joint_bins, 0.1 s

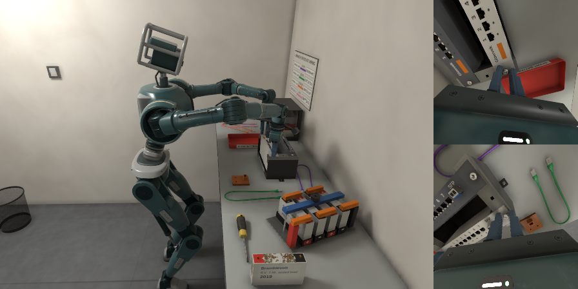R joints 109 23 -117 77 -68 76 70, 541 -132 140, 0 0 -100, -38 -93 0, 16. L joints 92 23 -88 76 -89 93 -70, 537 104 141, -1 0 -100, -84 55 1, 16. Torso joints 390. Base. Camera 250 -1205 712, 2 90 -44, 100 -2 0

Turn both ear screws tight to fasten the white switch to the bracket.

125 129 133 128 124 131 88 38 128 129 128 129 127 128 171 38 128 128 128 128
